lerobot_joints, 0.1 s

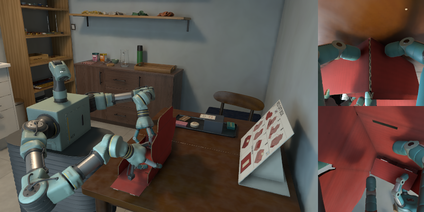R joints 74 51 -58 114 101 -67 -64, 553 -117 45, 47 66 -58, -81 59 1, 72, tips 0 -44 147, 38 22 146, -38 22 146. L joints 96 35 -80 118 -121 92 127, 476 49 18, 28 -35 -89, 39 89 -23, 41, tips 0 30 134, 21 -13 131, -27 -16 135. Torso joints 64. Base. Camera 793 -962 620, -24 91 -34, 96 27 4
{"right_j1.pos": 73.9, "right_j2.pos": 50.7, "right_j3.pos": -58.3, "right_j4.pos": 114.4, "right_j5.pos": 100.6, "right_j6.pos": -67.4, "right_j7.pos": -64.2, "right_grip.pos": 50, "right_thumb_x.pos": 0.0, "right_thumb_y.pos": -44.4, "right_thumb_z.pos": 146.5, "right_index_x.pos": 37.5, "right_index_y.pos": 21.5, "right_index_z.pos": 146.3, "right_middle_x.pos": -38.0, "right_middle_y.pos": 22.0, "right_middle_z.pos": 146.0, "left_j1.pos": 96.5, "left_j2.pos": 35.0, "left_j3.pos": -80.1, "left_j4.pos": 118.4, "left_j5.pos": -121.0, "left_j6.pos": 91.8, "left_j7.pos": 126.9, "left_grip.pos": 29, "left_thumb_x.pos": 0.0, "left_thumb_y.pos": 30.0, "left_thumb_z.pos": 134.3, "left_index_x.pos": 21.0, "left_index_y.pos": -12.5, "left_index_z.pos": 130.6, "left_middle_x.pos": -26.5, "left_middle_y.pos": -16.0, "left_middle_z.pos": 134.9, "t1.pos": 64.1, "forward.pos": 0.0, "left.pos": 0.0, "turn_left.pos": 0.0}

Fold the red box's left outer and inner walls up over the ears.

{"right_j1.pos": 72.3, "right_j2.pos": 50.6, "right_j3.pos": -58.7, "right_j4.pos": 114.8, "right_j5.pos": 98.3, "right_j6.pos": -66.6, "right_j7.pos": -64.2, "right_grip.pos": 68, "right_thumb_x.pos": 0.0, "right_thumb_y.pos": -42.4, "right_thumb_z.pos": 147.5, "right_index_x.pos": 74.7, "right_index_y.pos": 32.9, "right_index_z.pos": 142.3, "right_middle_x.pos": -38.3, "right_middle_y.pos": 22.3, "right_middle_z.pos": 146.1, "left_j1.pos": 98.8, "left_j2.pos": 32.1, "left_j3.pos": -83.3, "left_j4.pos": 114.2, "left_j5.pos": -118.3, "left_j6.pos": 96.6, "left_j7.pos": 123.2, "left_grip.pos": 24, "left_thumb_x.pos": 0.0, "left_thumb_y.pos": 27.0, "left_thumb_z.pos": 132.3, "left_index_x.pos": 16.0, "left_index_y.pos": -9.1, "left_index_z.pos": 129.1, "left_middle_x.pos": -21.0, "left_middle_y.pos": -12.0, "left_middle_z.pos": 131.4, "t1.pos": 63.6, "forward.pos": -0.2, "left.pos": -0.1, "turn_left.pos": 0.0}
